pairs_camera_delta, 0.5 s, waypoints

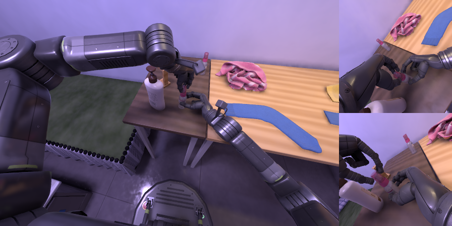R 70 -62 539, -88 -15 46, 40 -76 52, 29, tips 16 22 124, 26 66 126, 6 66 126, -10 43 56, -22 42 51. L 59 -106 474, 3 58 82, -62 65 -44, 19, tips 15 -29 125, 24 -64 126, 6 -63 125, -10 -43 56, -22 -42 51. Base. Camera 457, -3 -58 -81

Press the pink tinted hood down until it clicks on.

R: position x=+0 y=+1 z=+2 rotation rx=+0.0 ry=+0.2 rz=+0.0 grip=-15 thumb thumb_x=+1 thumb_y=+32 thumb_z=-11 index index_x=-4 index_y=-20 index_z=-7 middle middle_x=+0 middle_y=-13 middle_z=-5 ring ring_x=+0 ring_y=+0 ring_z=+0 little little_x=+1 little_y=+0 little_z=+0 | L: position x=+6 y=-20 z=-13 rotation rx=-2.5 ry=+0.6 rz=-0.4 grip=+12 thumb thumb_x=+0 thumb_y=+5 thumb_z=+0 index index_x=+0 index_y=-6 index_z=+0 middle middle_x=+0 middle_y=-6 middle_z=+0 ring ring_x=+0 ring_y=+2 ring_z=+6 little little_x=+0 little_y=+1 little_z=+4 | base forward=+0 left=+0 turn_left=+0.0
